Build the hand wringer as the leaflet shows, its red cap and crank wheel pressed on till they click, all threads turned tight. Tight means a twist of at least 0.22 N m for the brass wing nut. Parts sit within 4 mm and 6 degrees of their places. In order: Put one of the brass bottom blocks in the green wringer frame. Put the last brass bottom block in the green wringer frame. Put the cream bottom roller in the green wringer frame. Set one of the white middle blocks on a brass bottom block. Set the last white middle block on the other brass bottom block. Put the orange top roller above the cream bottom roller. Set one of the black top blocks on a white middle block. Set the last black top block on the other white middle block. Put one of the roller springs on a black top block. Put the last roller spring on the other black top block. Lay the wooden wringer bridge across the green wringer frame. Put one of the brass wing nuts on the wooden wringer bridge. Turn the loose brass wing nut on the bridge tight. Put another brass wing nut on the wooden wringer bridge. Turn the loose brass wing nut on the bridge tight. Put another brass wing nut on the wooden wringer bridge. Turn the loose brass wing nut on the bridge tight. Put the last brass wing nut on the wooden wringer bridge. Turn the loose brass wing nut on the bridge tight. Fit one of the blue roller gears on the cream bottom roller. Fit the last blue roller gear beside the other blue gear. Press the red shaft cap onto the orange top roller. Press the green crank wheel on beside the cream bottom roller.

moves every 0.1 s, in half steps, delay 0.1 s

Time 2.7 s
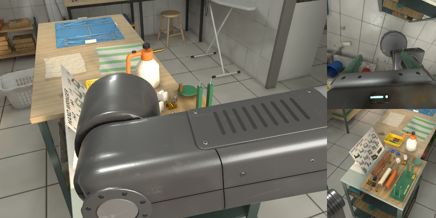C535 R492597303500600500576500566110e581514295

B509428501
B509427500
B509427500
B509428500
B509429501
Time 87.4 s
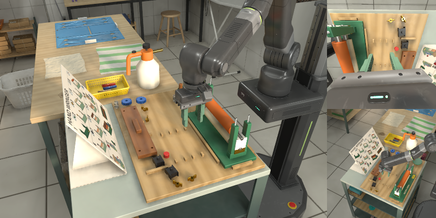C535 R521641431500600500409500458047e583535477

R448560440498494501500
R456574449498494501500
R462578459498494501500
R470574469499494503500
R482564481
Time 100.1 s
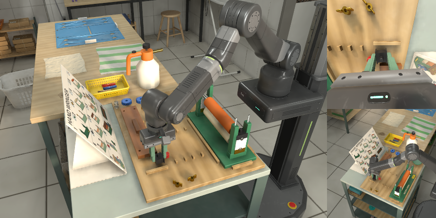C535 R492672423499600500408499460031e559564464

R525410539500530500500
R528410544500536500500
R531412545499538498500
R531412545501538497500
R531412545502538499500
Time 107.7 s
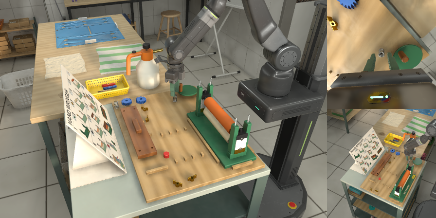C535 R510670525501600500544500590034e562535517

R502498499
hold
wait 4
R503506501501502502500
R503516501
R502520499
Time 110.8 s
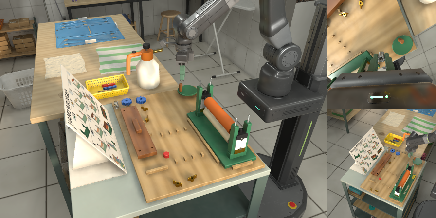C535 R519641515499600500513500599019e588521517

R554432443500462500500
R563454433499462498500
R568482430499464498500
R566506431500468500500
R550530447500478500500
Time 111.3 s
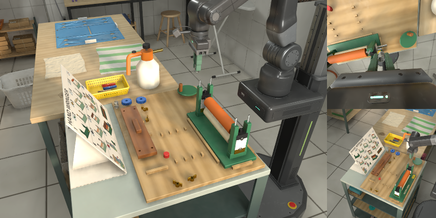C535 R533626499499600500478500597019e608515518

R523548472499490498500
R505556493
R500550500
R501534502
R503514501
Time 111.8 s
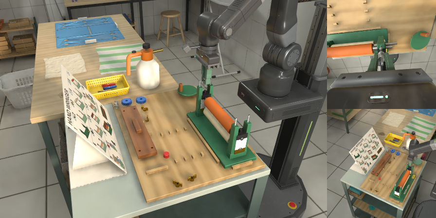C535 R540638492500600500468500595019e605516513

hold
R501500502
R501500502500498500500
hold
hold
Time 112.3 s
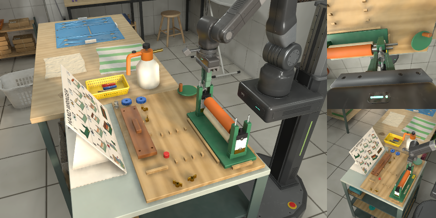C535 R540640492500600500467500594019e603517513

R498508501
R498516501
R498520501
R500518500
R500518500
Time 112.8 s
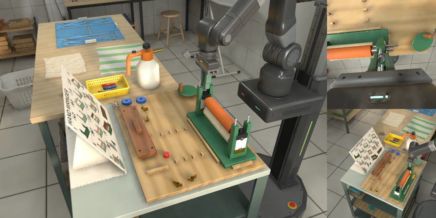C535 R540642492500600500467500594019e601517511

R503518501
hold
R500502500
hold
hold
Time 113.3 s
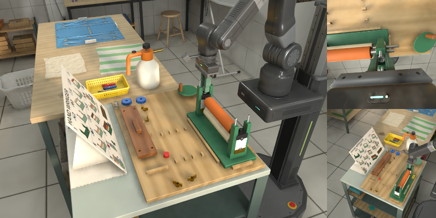C535 R540646492500600500467500594019e599518510

R500502500498500501510
hold
hold
hold
hold
hold
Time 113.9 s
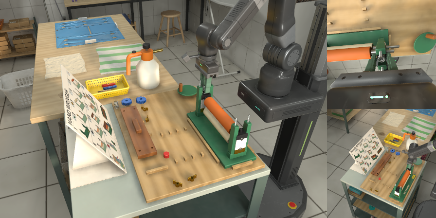C535 R540646492500600500467500594029e599518510

R501484502
R501462502
R497440502
R489426504501502502500
R464432510502506499500
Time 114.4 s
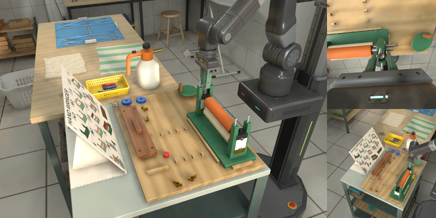C535 R539639492500600499467500594029e603517513

R428450516502510499500
R403466520500512500503
R395470522500514500500
R395470522500514500504
R397472521500514500500
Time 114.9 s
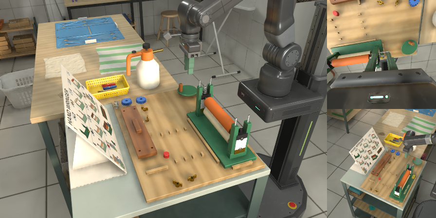C535 R520625496500600500476500597029e597518514

R398474523501514502500
R396476524501514502500
R398492523501514502500
R404522522501514502500
R410548520498514501500
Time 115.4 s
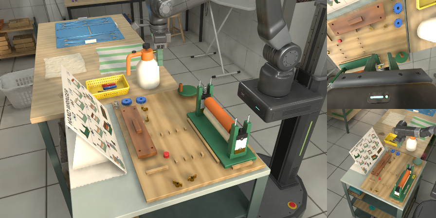C535 R491619503500600500489500599033e576526512

R416564519498514501500
R422572518501514502500
R426576516501514502500
R426578516499514503500
R426578516499514503500
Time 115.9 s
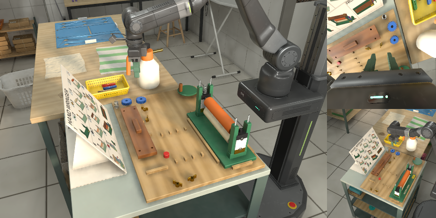C535 R468637508500600500502500600033e553542510

R426576516501514502500
R426576516501514502500
R432576514500512500500
R443574513498512501500
R461564509499508503500
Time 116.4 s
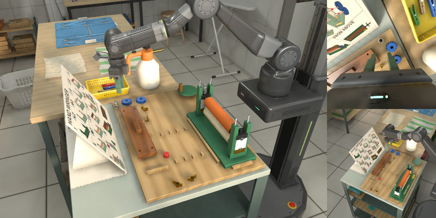C535 R447658513500600500515500599033e534566511

R484550505
R497532499
hold
hold
hold
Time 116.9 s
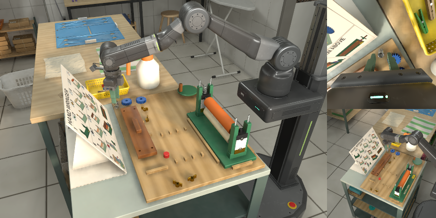C535 R441670514500600500519500598033e528577511

hold
R503506498
R503516498502502499500
R502520499
R502520499500500500500
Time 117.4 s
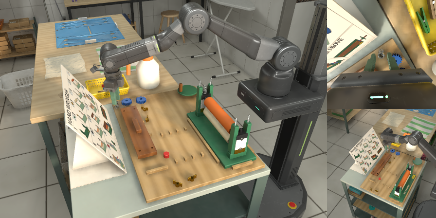C535 R442673513500600501519499598033e528578511

R503518501
R503516501
R502508499
hold
hold
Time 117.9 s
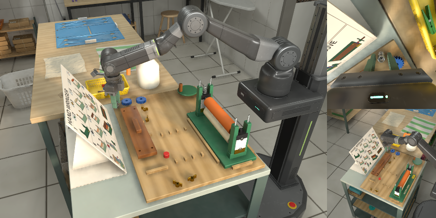C535 R441677513500600500519500598033e527580510

R503498501500500500467
hold
hold
hold
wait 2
R502494499
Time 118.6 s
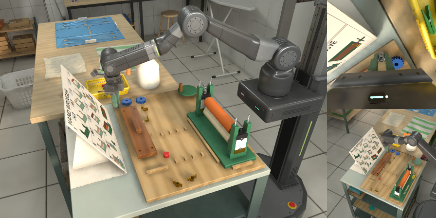C535 R442677514500600500519500598018e527580511

R503474498
R509450495
R530436480500496500500
R553434464500492500500
R568434453500492500500
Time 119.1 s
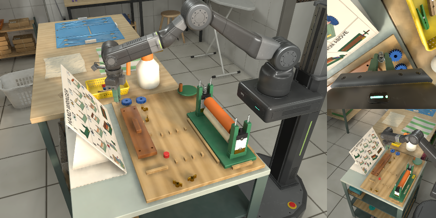C535 R446667511500600500517500599018e530573510

R575438449500490500500
R576440448499490498500
R577440450499490498500
R575440449500490500500
R575440449500490500500
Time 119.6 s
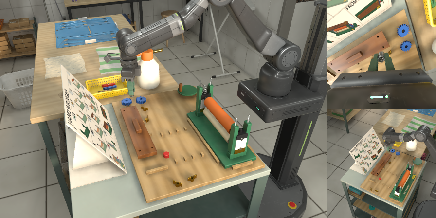C535 R465650497500600500508500600018e546551504

R576440448501490497500
R577440450501490497500
R576442448500490500500
R576444448500490500500
R580450446499490498500
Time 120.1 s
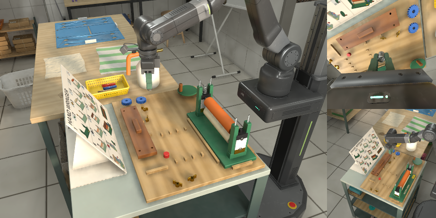C535 R483636484500600501500499600018e565536501

R583458444499488498500
R585470443500488500500
R588480441500490500500
R588488441499490498500
R588494441499490498500
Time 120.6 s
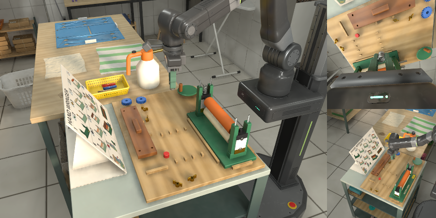C535 R508626466500600501488499599018e583526499

R588498441500490500500
R591500442500490500500
R591500442499490498500
R590498440499490498500
R588498441500490500500
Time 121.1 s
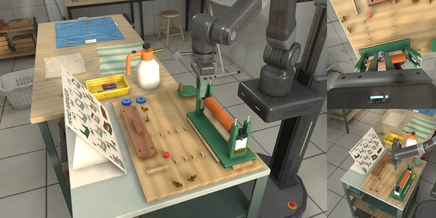C535 R532626450500600501479499598018e596522497

R588498441498490501500
R588498441497490499500
R587500442499490498500
R579510449499490498500
R566526459499492498500
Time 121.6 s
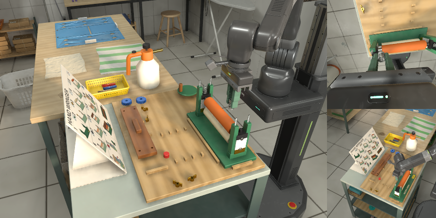C535 R553626435499600501471499596018e607520494

R540540477
R514550492
R500550500
R499540503
R500522504
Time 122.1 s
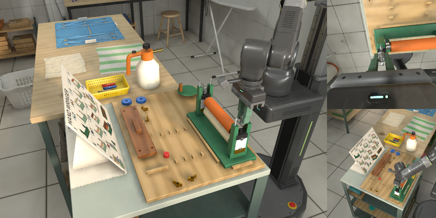C535 R562638428500600500467500595018e607523487

hold
hold
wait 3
R499498503
R498498504
hold
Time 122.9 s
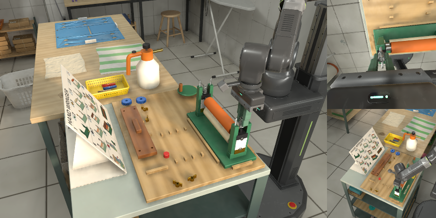C535 R562640428500600500467500595018e606523486

hold
hold
R501506502500498500500
R501514502
R499520503
R499520503
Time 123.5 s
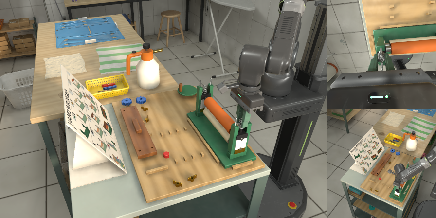C535 R562642428500600500467500594018e606524485

R501518502
R501516502
hold
hold
R499502503500500500511
hold
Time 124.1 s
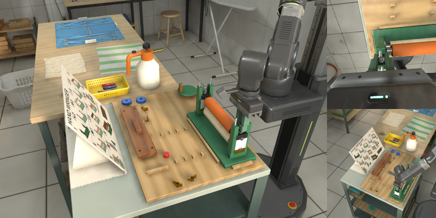C535 R562646428500600500467500594018e605525482

hold
hold
hold
R502498503
R502494503
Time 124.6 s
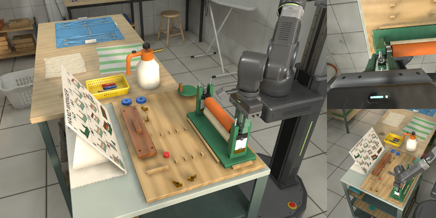C535 R562646428500600500467500594029e605525482

R501472502
R499448503
R492430507498496501500
R481424511500492500503
R452432521500480500500
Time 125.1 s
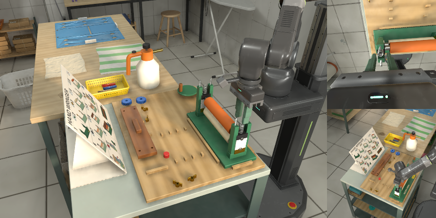C535 R561637429500600500465500594029e607522488

R425446530500468500504
R410454536500464500500
R407456538500462500500
R407456538501462502500
R408456537501462502503
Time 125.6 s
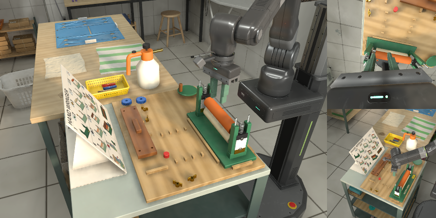C535 R539620438500600500438500579033e602521494

R408460537500462500500
R408466537500462500500
R408484537501462502500
R413504537499462503500
R421534535498460501500
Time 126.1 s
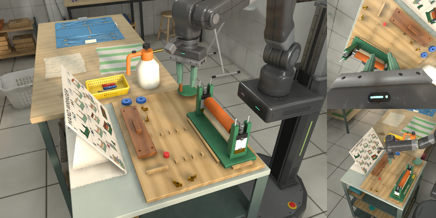C535 R517612446500600500416500555036e591524494

R426558532500460500500
R429572530500462500500
R433576528501462502500
R436576528499462503500
R436578528498462501500
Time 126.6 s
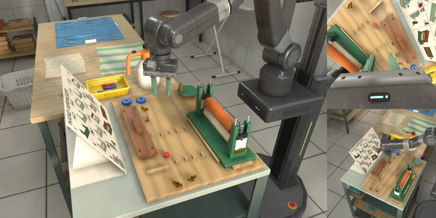C535 R496628455501600500402501521036e574534490

R433578528500462500500
R433578528501462502500
R435576527499462503500
R437576527498464501500
R447576524500470500500
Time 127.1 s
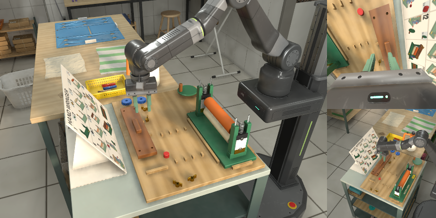C535 R476652463501600499402500482036e556548488

R460572519500476500500
R480558509
R495542503499496503500
R503522501
hold
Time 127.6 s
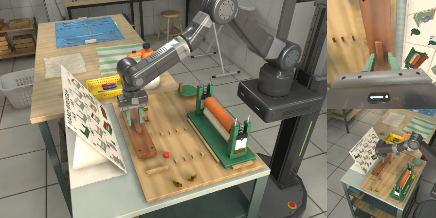C535 R468668466501600499405500468036e545561487

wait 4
R503498501
hold
R502498499
hold
R503498501
hold
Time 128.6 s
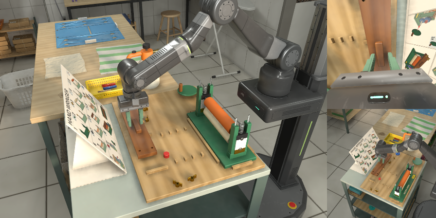C535 R468668466500600499405500468036e545561486

R506504503502500499500
R507514505506500499500
R506520503
R503520501
R501512502
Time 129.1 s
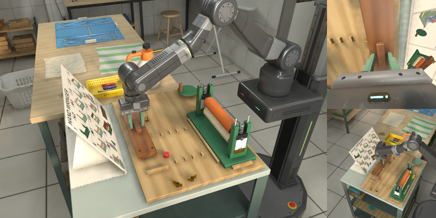C535 R469671466501600502405502468036e545562485

R501504502
hold
R503498501500500500464
hold
hold
hold
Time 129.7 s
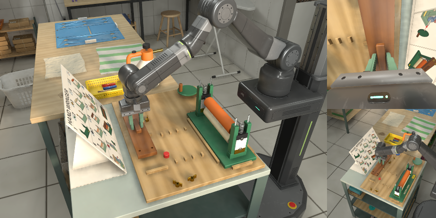C535 R469673466501600502405502468022e544563485

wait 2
R501496502
R501476502
R505450501
R525428499
R547416498
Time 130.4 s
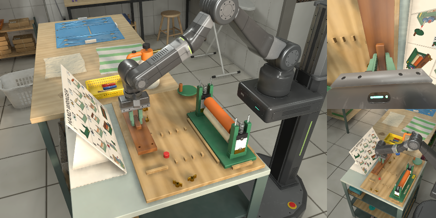C535 R470666466501600502405502468022e546561486

R561414497
R566416498498498501500
R570418496
R570416496
R570418496
